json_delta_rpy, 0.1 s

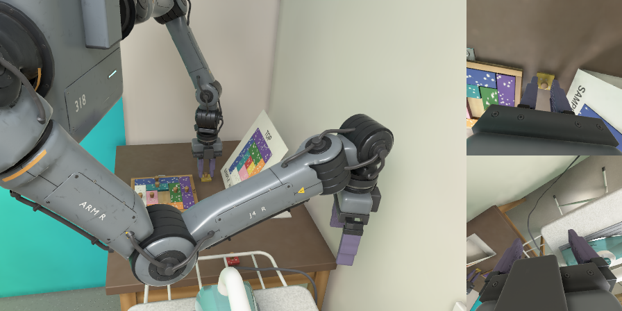R 526 4 274, 0 0 -100, 0 -100 0, 94. L 186 581 27, 0 -1 -100, 95 30 0, 27. Base. Camera 354 -618 782, -6 87 -49, 99 10 6

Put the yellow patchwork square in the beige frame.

{"left": {"position": {"x": -0.4, "y": 0.1, "z": -0.5}}}
